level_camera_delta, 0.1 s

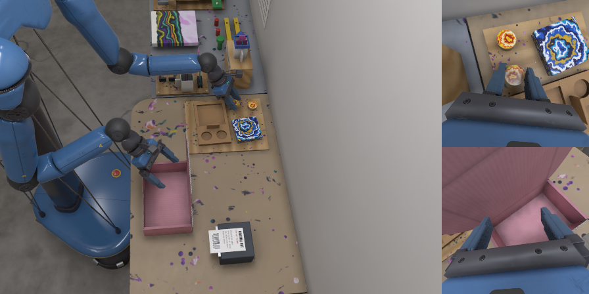R -94 1215 612, 65 72 -25, -37 0 -93, 94. L 150 1330 997, 54 82 -18, -31 0 -95, 38. Base. Camera 1372, 6 86 51, 100 -7 0

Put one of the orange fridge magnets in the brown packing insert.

R500500500 L495472485500501500494 B500500500
